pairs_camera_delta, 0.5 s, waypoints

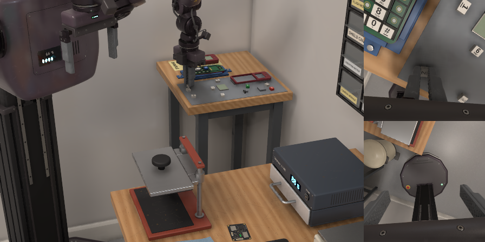R -202 -138 1365, 1 88 47, -71 34 -62, 110. L 25 -134 2069, 1 88 47, 67 34 -66, 11. Base. Camera 880, -1 -88 -47

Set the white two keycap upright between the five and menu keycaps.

R: position x=+0 y=+0 z=+0 rotation rx=+0.0 ry=+0.0 rz=-0.1 | L: position x=+5 y=-24 z=+2 rotation rx=+0.2 ry=+12.0 rz=+6.6 grip=-3 | base forward=+0 left=+0 turn_left=+0.0
